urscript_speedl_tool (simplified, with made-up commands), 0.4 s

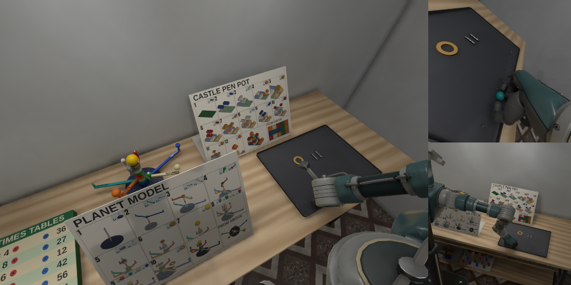R 385 703 320, -2 100 5, 90 0 44, 17, tips 17 25 106, 17 69 108, 6 43 74, -10 40 66, -22 39 60. Base. Head -24 50. Camera 707, 0 77 64, 100 0 0

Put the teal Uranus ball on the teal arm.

speedl(in_tool([0.002, 0.000, 0.006, 0.00, 0.00, 0.00]), a=5)
rq_move(211)
set_thumb([0.000, 0.000, 0.000])
set_index([0.000, 0.000, 0.000])
set_middle([0.000, 0.000, 0.000])
set_ring([0.000, 0.000, 0.000])
set_little([0.000, 0.000, 0.000])
set_base([0.000, 0.000, 0.000])
set_head([0.00, 0.00])
